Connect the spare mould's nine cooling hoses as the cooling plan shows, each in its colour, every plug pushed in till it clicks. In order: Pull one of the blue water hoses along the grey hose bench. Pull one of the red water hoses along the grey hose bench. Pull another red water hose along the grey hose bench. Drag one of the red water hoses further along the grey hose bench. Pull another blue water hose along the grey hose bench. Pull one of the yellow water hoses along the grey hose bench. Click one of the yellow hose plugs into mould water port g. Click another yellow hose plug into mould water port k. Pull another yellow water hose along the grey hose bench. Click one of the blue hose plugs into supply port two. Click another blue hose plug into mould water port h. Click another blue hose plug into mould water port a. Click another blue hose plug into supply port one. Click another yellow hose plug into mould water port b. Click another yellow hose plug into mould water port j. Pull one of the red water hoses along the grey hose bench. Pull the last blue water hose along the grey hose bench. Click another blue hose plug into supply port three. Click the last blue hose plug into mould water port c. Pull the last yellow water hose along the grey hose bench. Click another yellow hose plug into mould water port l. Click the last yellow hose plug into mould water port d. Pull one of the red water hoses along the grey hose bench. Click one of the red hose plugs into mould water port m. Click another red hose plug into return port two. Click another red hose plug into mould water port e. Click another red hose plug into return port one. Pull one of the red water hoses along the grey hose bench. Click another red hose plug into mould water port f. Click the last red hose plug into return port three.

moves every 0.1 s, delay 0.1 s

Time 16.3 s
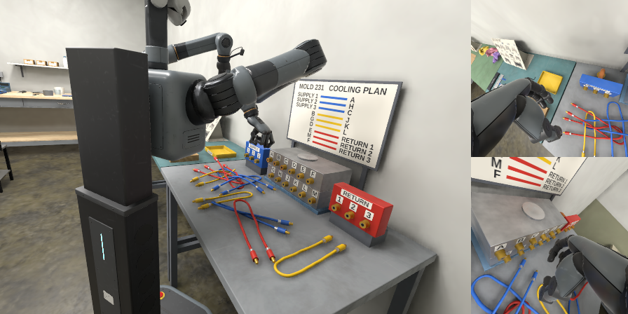C517 R530563503495600507579508439016t517523607i526567609m506544575r487541567e551475451 L484509555501591458501458409046t517483624i526422624m506420624r485421621e397480540

R496521524500504498500t500502500 L473530499488487500500t500505500i500497500
R497521523501504498500t500501500i500499500 L473530499487488499500
R497521522500505498500t500501499i500497499m500500499r500500499 L473530499488488498500
R496521521500505498500t500501500i500499500r500499500 L473530499488487498500
R496522520500504499500i500501500 L473530499488487498500
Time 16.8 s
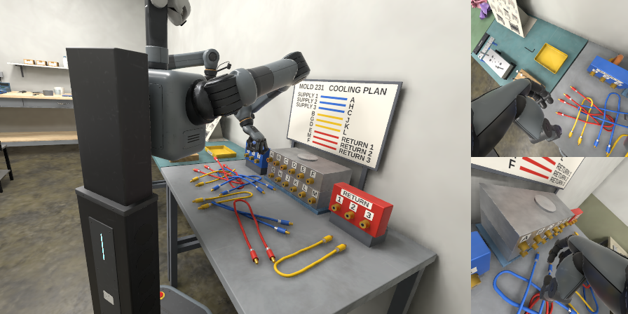C517 R527575516499600506573505432013t517525607i526565609m506544575r487541566e545484467 L470526553516579441520438424047t517485623i526421624m506421624r485421621e379490541

R497522518500504499500 L473530498488487497500
R497522516500505498500m500500501 L473530498489487496500
R497522514500505498500r500501500 L473530498489487495500
R498521513500504498500 L472530498489487495500
R499521512500504498500 L473529498490488495500
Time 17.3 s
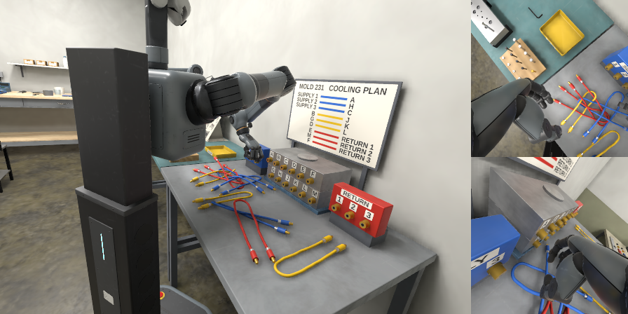C517 R525588526502600505567502426013t518526608i526567609m506544575r487540567e538495477 L455542551539562432530422446048t517485623i526421624m506421624r485421621e360498534

R499520510500504498500 L476527498491489495500
R499515507500503499500 L482520498493491496500
R499509504500502500500 L489512499496494497500
R500504501 L495506499
hold
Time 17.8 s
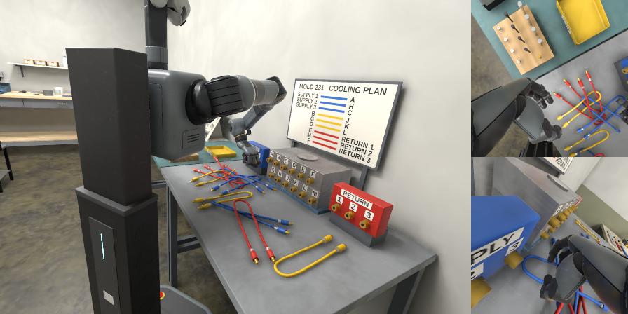C517 R524596530504600503562500422013t518526607i526567609m506544575r487541567e534502481 L446553550555550433531413461048t517485623i526421624m506421624r485421621e350500527

L500500499
hold
R500500501
R502505502
R505512503
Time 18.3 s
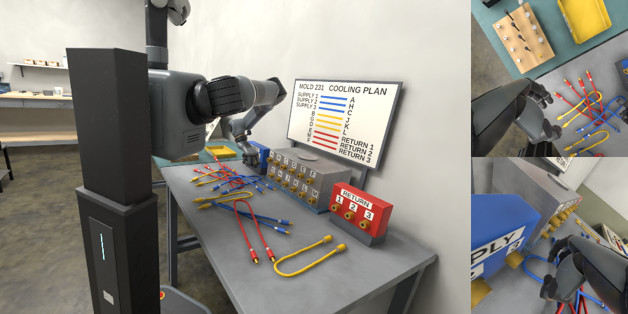C517 R525596530504600504562500422013t518526607i526567609m506544575r487541567e534502481 L446553549555550433531413461048t517485623i526421624m506421624r485421621e350500527

R508520505
R510526507
R507525505
R504520502
R501515500501499499500
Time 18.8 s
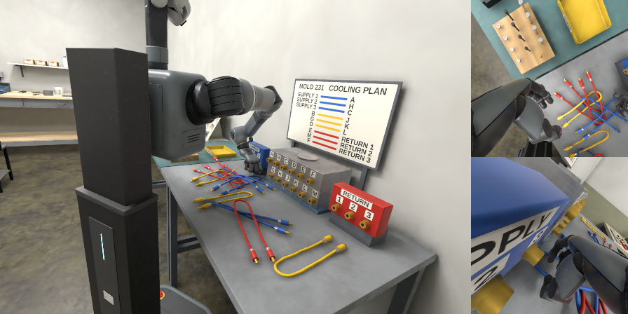C517 R528608533504600503562500422013t518526607i526567609m506544575r487541567e531512483 L446553550555550433531413461048t517485623i526421624m506421624r485421621e350500527

R500512500
R500507500500500500500
hold
hold
Rt500502501i500498501
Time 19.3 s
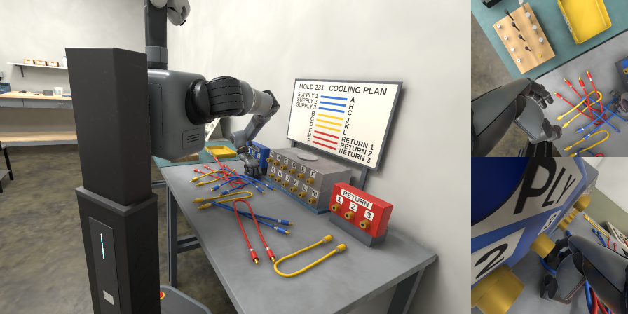C517 R528612533505600504563500422013t517526607i526567609m506544575r487541567e530514483 L446553549555550433531413461048t517485623i526421624m506421624r485421621e350500527

Rt500504501i500495501
hold
Rt500504500i500495500
Ri500495500
Ri500495500
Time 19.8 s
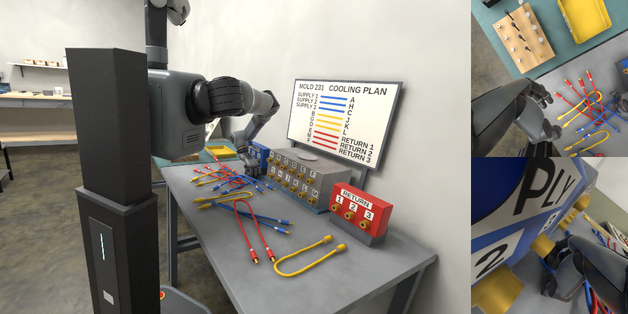C517 R528612533505600504563500422005t518530607i525560609m506544575r487541567e530514483 L446553549555550433531413461048t517485623i526421624m506421624r485421621e350500527

Rt500502500i500495500
Ri500495500
Rt500503500i500495500
Rt500504501
Ri500495500
Rt500500501i500499500
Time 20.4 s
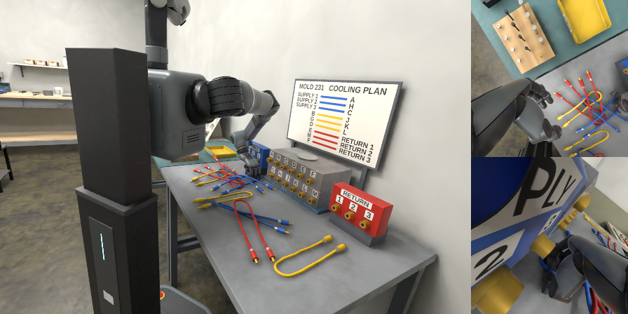C517 R528611533505600504563500422000t517532608i525555609m506544575r487541567e530514483 L446553549555550433531413461048t517485623i526421624m506421624r485421621e350500527

Rt501507497i500493496m500500498r500500499
Rt502515492i499486490m500500497r500500497
Rt503521489i498481486
Rm500500497r500500497
Rm500500497r500500497
